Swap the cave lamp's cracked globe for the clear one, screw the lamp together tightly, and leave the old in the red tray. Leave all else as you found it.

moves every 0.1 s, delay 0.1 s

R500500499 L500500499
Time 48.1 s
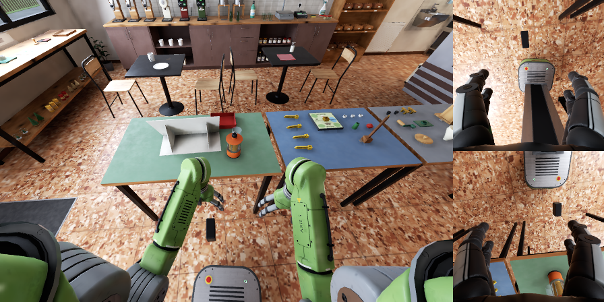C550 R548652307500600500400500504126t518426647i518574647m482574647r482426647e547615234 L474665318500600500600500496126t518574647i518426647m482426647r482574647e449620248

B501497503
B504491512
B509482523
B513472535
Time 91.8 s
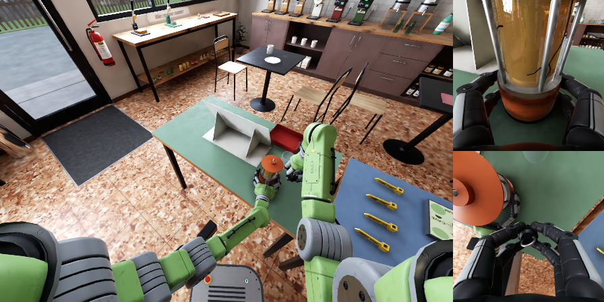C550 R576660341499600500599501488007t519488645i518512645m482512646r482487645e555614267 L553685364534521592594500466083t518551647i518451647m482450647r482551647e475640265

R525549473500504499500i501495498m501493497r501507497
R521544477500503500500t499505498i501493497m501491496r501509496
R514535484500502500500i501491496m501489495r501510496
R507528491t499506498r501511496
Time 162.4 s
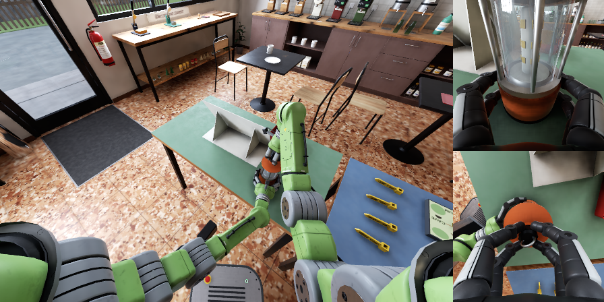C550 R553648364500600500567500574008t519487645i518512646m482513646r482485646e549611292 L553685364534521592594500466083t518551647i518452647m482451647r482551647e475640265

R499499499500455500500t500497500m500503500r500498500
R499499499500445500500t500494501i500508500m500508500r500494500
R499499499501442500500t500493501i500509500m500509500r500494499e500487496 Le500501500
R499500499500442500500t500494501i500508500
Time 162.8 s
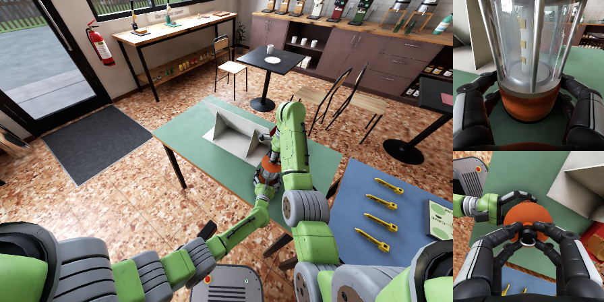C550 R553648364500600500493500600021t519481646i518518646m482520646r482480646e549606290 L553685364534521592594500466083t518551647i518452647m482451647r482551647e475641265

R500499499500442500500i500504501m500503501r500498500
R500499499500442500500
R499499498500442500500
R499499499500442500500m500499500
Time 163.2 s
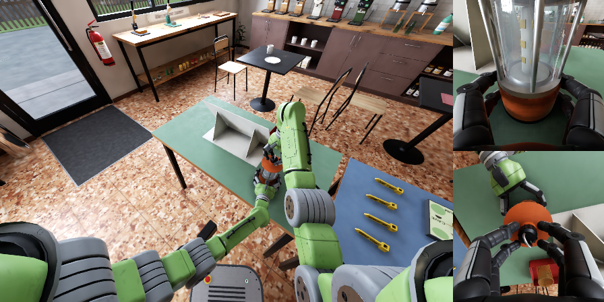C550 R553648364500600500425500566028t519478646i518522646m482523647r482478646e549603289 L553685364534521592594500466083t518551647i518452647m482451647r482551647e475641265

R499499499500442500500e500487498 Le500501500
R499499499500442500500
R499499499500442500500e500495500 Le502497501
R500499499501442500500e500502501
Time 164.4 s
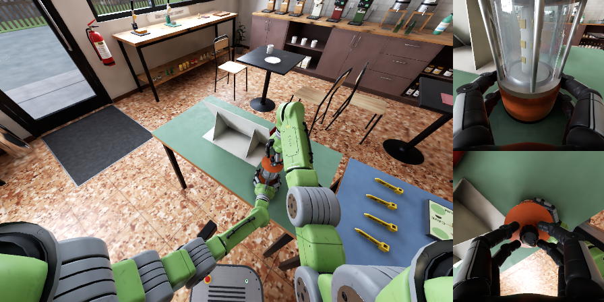C550 R553648365500600500545500410028t519478646i518522647m482522647r482478646e549598288 L553685364534521592594500466083t518551647i518452647m482451647r482551647e475641265

R500500499500441500500e500500501
R499499499500442500500
R499499499500442500500e500499501
R499498499500455500500 Le502497501
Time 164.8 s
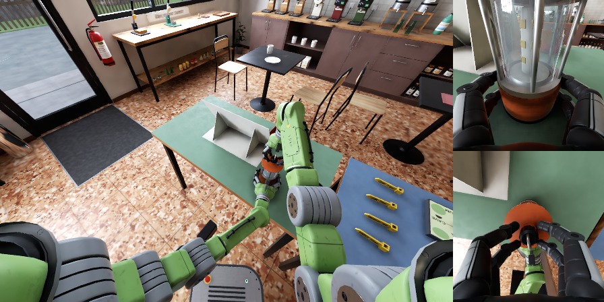C550 R553648365500600500594500467028t519478646i518522647m482522647r482478646e549597288 L553685364534521592594500466083t518551647i518452647m482451647r482551647e475640265

R499499499500478500500e500502501
hold
hold
hold
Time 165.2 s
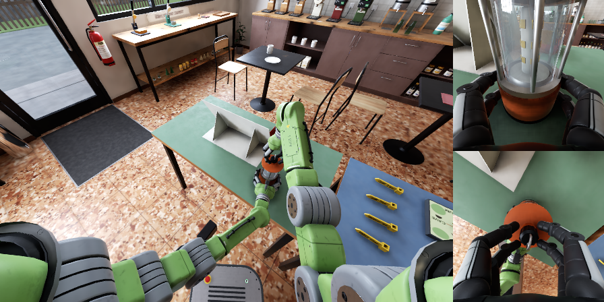C550 R553648364500600500600500497028t519478646i518522647m482522647r482478646e549597288 L553685364534521592594500466083t518551647i518452647m482451647r482551647e475640265

Rt500505500i500494500m500494500r500505500
Rt500510500i500489500m500489500r500511500
Rt500504499i500494498m500493498r500506498
Rt500514494i500479491m500478490r500521491 Lt501476498i499541492m499540492r499456492
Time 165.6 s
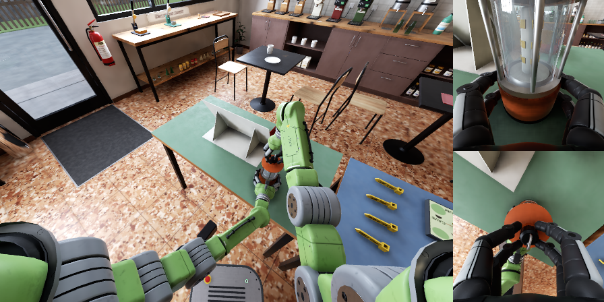C550 R553648365500600500600500497013t519485646i518515646m482516647r482485646e549597288 L553685364534521592594500466083t518551647i518452647m482451647r482551647e475640265

Rt500522488i500467481m500465480r500533481 Li499541492m499540492r499456492
R499499499t500528484i500462474m500458472r500540474 Li499541492m499540492r499456492
Li499541492m499540492r499457493
R498498499t499514491i500467476
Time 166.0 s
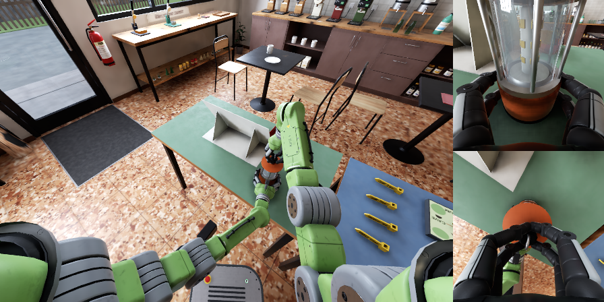C550 R553648364500600500600500497000t520501638i518507643m482511644r482487644e549597288 L552685364534521592594500466083t519551647i518451647m482451647r482551647e474640265

R498498499501513500500t499509494i500469479m500465476r500537476
R498498499501535500500t499508495i500470480m500466478r500535478
R498498499500550500500t499507496i500471481m500467479r500534479
R498498500500555500500i500472482m500468480r500533480
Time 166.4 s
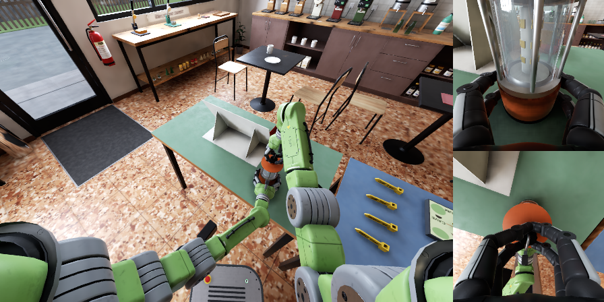C550 R553648364500600500593500464000t520501638i518507643m482511644r482487645e549599288 L553685364534521592594500465083t519551647i518451647m482451647r482551647e474641265

R498498500501557499500t498506497i500473483m500469481r500533481
R498498499501557499500r500532481
R498498499500556500500i500474484m500470482r500532482
R499498500500556500500t498505497r500531482
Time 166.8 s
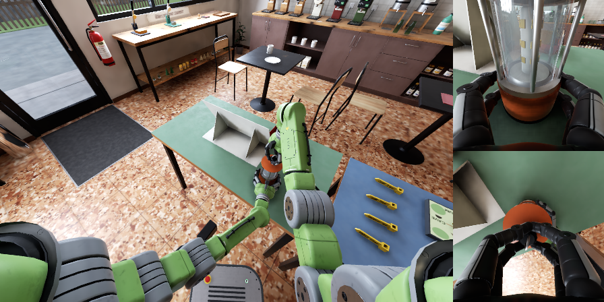C550 R553648364500600500535500406000t520501639i518508643m482511645r482487645e549604289 L553685364534521592594500466083t519551647i518451647m482451647r482551647e474640265

R499498500500556499500i500475484m500471482
R499498500500556499500i500475485m500471483r500531483e499504503
R499497500500556500500e500499502
R499498500500557500500e500498501
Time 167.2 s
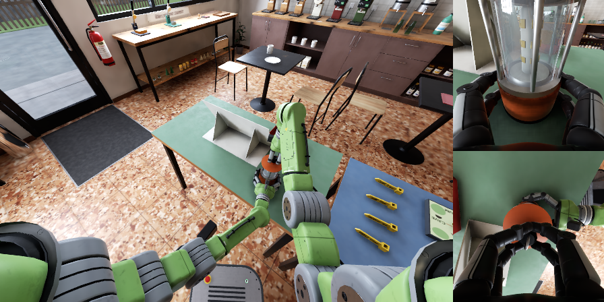C550 R553648364500600500445500416000t520500639i518507643m482511645r482487645e549608290 L553685364534521592594500466083t519551647i518451647m482451647r482551647e475640265

R499498500500557499500e500498502
R500497500500556499500t498505498i500476486m500472484r500530484e500499502
R500497500500556500500e500499502
R500497500500557500500e500498502
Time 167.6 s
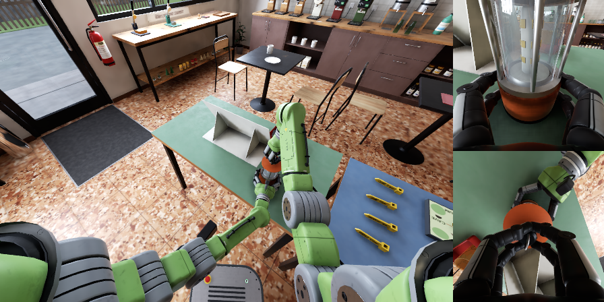C550 R553648364500600500403500475000t520500639i518507644m482511645r482487645e549608290 L553685364534521592594500466083t519551647i518452647m482451647r482551647e475640265

R500497499500554500500t498504497i500478486m500473484r500529484e500498502
R501497499500547500500t498503498i500479487m500474485r500528485e500498502
R501497500500542500500i500480488m500475486r500527486e500498502
R500497499500541500500m500476486
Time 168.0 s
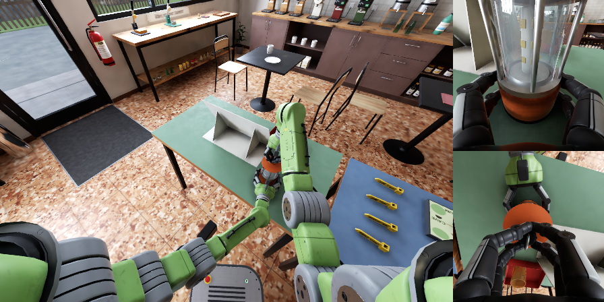C550 R553648364500600500416500555000t520500639i518507643m482511645r482486645e549608290 L553685364534521592594501465083t519551647i518452647m482451647r482551647e475640264

R500497499500541500500m500475486e500499502
R500497499500541500500e500496501
R500497499500541500500
R500497499500541500500e501499502 Le501501501
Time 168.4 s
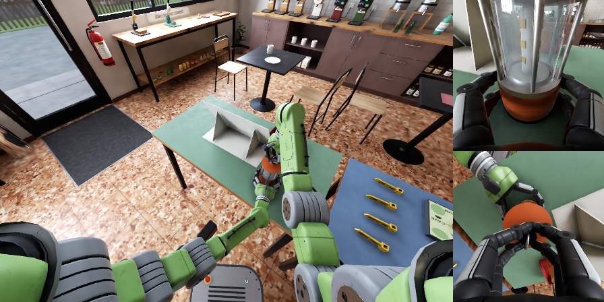C550 R553649364500600500456500590000t520500639i518507643m482511645r482487645e549608290 L553685364534521592594500465083t519551647i518452647m482451647r482551647e475640264

R500497499500532500500
R500497498500516500500e501497500 Le501501501
hold
hold
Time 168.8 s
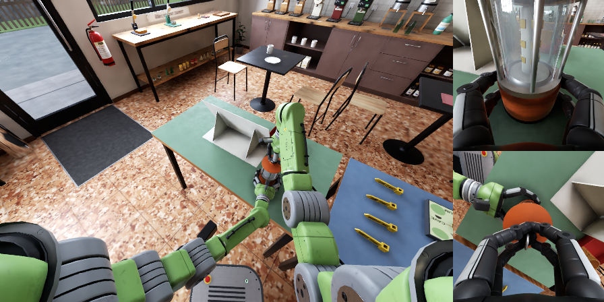C550 R553648364501600500490501600000t520499640i518506643m482511645r482487645e549608290 L553685364534521592594500465083t519551647i518452647m482451647r482551647e474641264

hold
R499497499501499501500t499502499i500483490m500477488r500525488
R499497499501495501500t499493503i500495497m500490495r500512495
R500497499500488500500t499483506i500510502m500505500r500497500
R500498499500480500500t499479506i500516503m500511501r500492501
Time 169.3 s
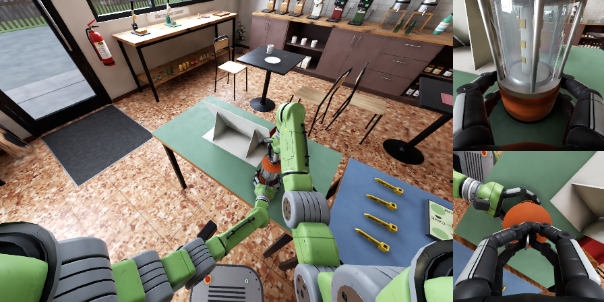C550 R553648364500600500484500599000t520498640i518507644m482511645r482486645e549607290 L553685364534521592594500465083t519551647i518452647m482451647r482551647e474641264

R500498498500470500500t499478506i500517503m500513501r500492501
R500499498500465500500t498482504i500511502r500493501 Li499540492r499457493
R499500499500477500500t499495502i500504501m500504501r500497501
R499500499500491500500t499502500r500499500
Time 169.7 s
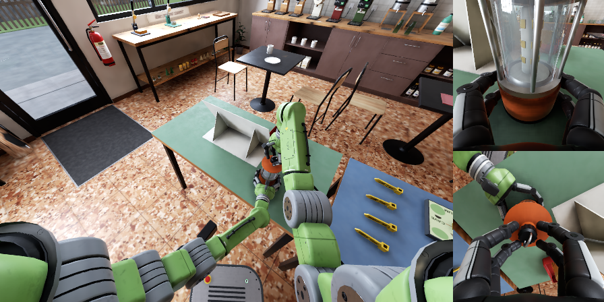C550 R553648364500600500449500586031t519475647i518522647m482522646r482478646e549605290 L553685364534521592594500465083t519551647i518452647m482451647r482551647e475641265

R499500499i500499500m500499500r500501500
Rt500503499
Rm500499500r500501500
Rt500501500
Rt500506500i500494500m500495500r500506500
Rt500511500i500489500m500489500r500511500
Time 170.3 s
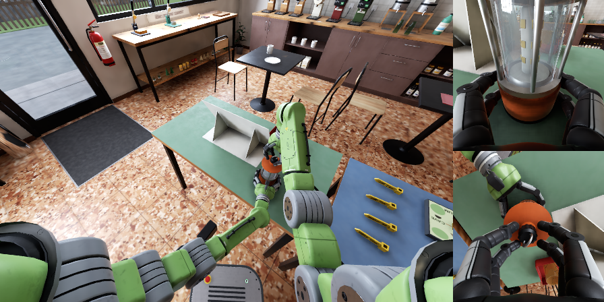C550 R553648364500600500442500581029t518477646i518522647m482522647r482478647e549605290 L553685364534521592594500465083t519551647i518452647m482451647r482551647e475641265

Rt500504499i500493498m500494498r500507498
Rt500514494i500479491m500479491r500521491
Rt500524487i500466480m500467480r500535479
Rt500529483i500460473m500461474r500541472
